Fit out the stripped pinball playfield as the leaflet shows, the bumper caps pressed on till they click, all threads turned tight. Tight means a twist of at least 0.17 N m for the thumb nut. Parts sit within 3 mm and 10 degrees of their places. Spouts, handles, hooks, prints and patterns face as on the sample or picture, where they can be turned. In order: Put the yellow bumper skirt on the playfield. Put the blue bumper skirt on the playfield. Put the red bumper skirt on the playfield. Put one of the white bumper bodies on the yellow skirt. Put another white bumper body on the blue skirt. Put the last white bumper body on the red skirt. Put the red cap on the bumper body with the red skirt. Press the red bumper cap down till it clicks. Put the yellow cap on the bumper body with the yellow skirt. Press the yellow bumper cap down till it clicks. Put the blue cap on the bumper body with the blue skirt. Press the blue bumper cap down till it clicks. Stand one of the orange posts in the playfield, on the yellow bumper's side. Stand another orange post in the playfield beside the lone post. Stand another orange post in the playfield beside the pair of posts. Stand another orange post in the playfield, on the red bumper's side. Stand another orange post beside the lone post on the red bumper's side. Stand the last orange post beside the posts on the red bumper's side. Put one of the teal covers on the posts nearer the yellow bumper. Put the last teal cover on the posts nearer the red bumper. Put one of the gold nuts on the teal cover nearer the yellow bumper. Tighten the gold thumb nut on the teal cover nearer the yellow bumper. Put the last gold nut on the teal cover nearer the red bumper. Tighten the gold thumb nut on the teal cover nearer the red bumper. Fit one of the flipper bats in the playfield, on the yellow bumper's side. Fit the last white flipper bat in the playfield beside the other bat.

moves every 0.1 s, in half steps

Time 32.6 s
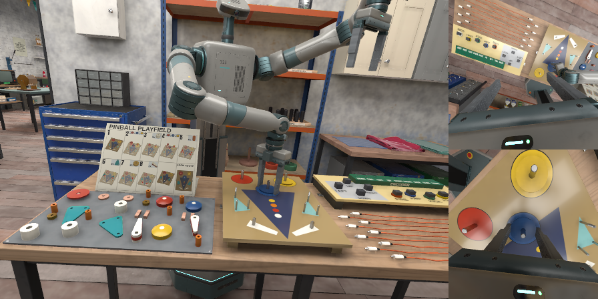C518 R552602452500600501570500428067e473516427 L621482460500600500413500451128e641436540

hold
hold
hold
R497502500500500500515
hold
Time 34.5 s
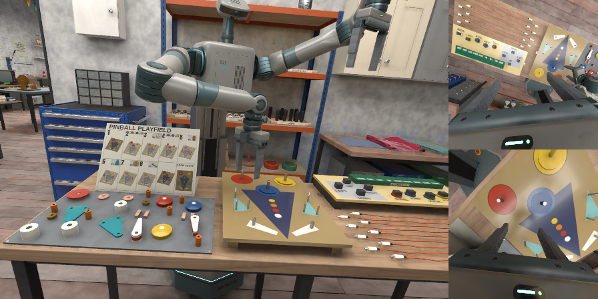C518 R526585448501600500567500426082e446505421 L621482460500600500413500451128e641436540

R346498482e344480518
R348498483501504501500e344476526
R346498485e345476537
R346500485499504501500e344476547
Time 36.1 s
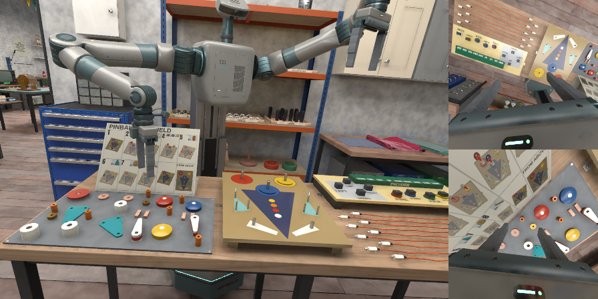C518 R432585438501600500561500421082e359485468 L621482460500600500413500451128e641436540

R348498492e442466609
R347498491500504500500e450470606
R348498492499504501500e458476600
R351500492499504501500
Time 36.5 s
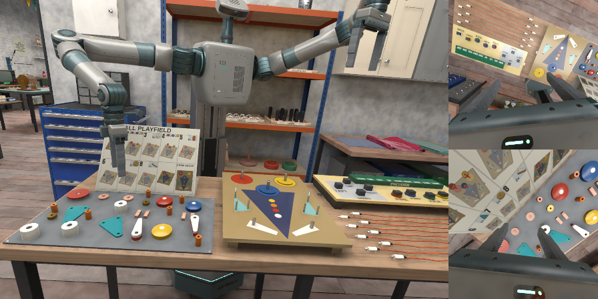C518 R411586436501600501560500420082e350480486 L621482460500600500413500451128e641436540

R357506494499504501500
R365516494499504501500
R375526495499504501500
R392540494
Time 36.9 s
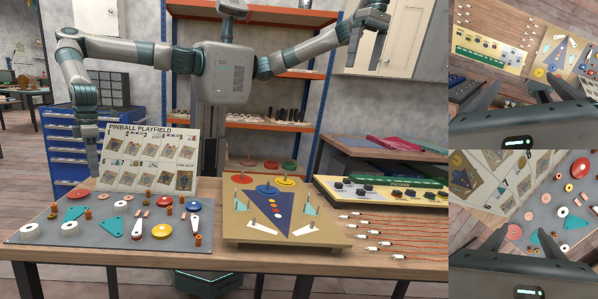C518 R387588434501600500558500418082e347476496 L621482460500600500413500451128e641436540

R409550496499504501500
R433560496e503512484
R456564498e506518476
R476558500
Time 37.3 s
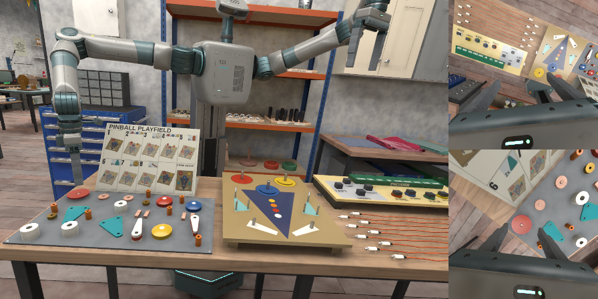C518 R375597433501600500556500417082e347477495 L620482460500600500413500451128e641436540

R490546502
R497528503
R499516504
R500506503
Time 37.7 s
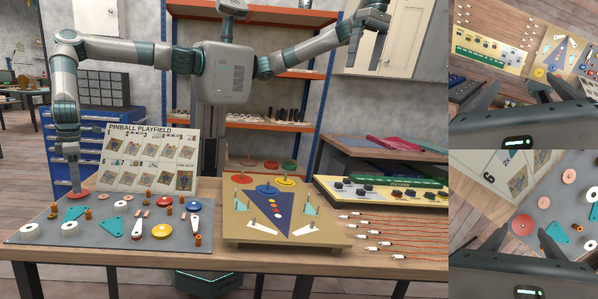C518 R374603433500600500556500417082e348478492 L621482460500600500413500451128e641436540

hold
hold
hold
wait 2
R504496504
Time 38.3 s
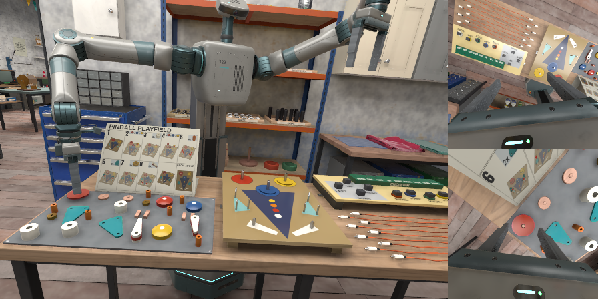C518 R374603433500600500556500417082e348478491 L621482460500600500413500451128e641436540

hold
hold
hold
hold
R500512503500502500500
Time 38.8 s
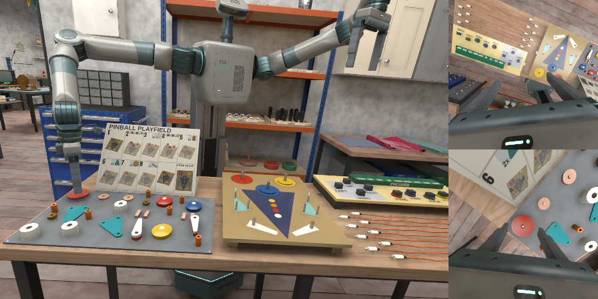C518 R374603433500600500556500417082e348478491 L621482460500600500413500451128e641436540

R502526504
R502536504
R501536501
R500528503
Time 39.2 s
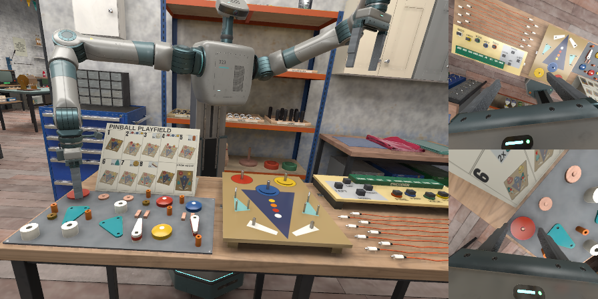C518 R374608434500600500556500417082e349480488 L621482460500600500413500451128e641436540

R500520503
hold
hold
hold
hold
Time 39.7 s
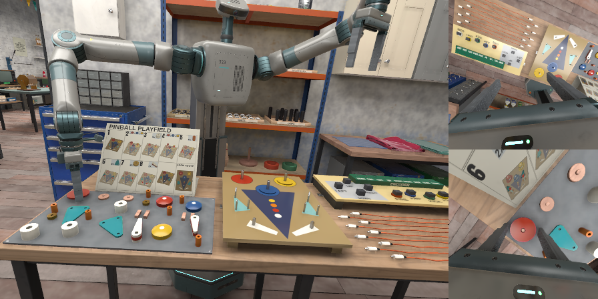C518 R374611434500600500556500417082e350480486 L621482460500600500413500451128e641436540

R501498501500500500460
R501498501500500500460
R501498501500500500460
R500498503500500500490
R500494503500500500490
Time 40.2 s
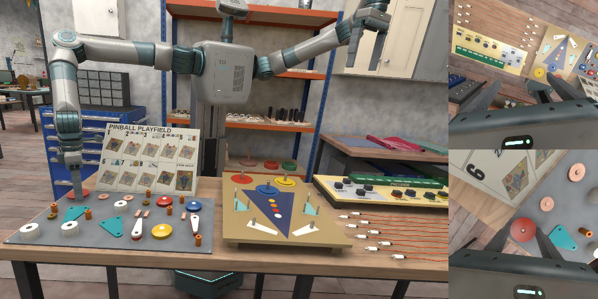C518 R374611434500600500556500417069e350480486 L621482460500600500413500451128e641436540

R500478503500500500490
R503456503
R511428502
R524406503e485484546
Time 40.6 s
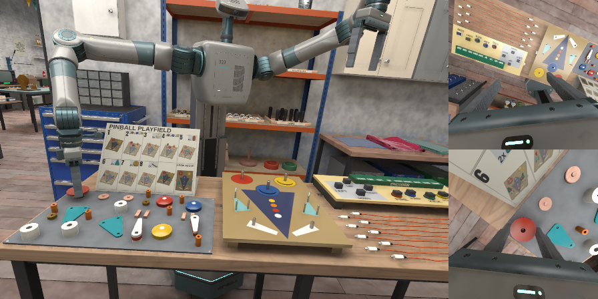C518 R374606434500600500556500417069e349479489 L620482460500600500413500451128e641436540

R547400502e488486540
R569404501e493496526
R595420500
R613438500
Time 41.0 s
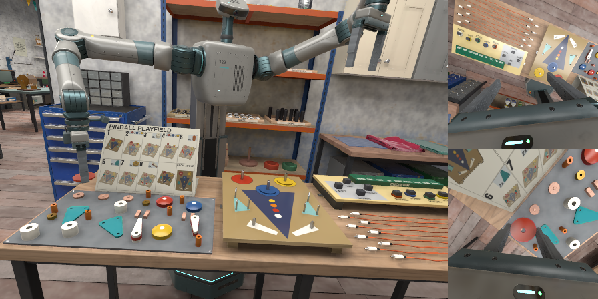C518 R381593434500600500556500417069e347477495 L621482460500600500413500451128e641436540

R629456501
R639470499
R647482501
R650490501
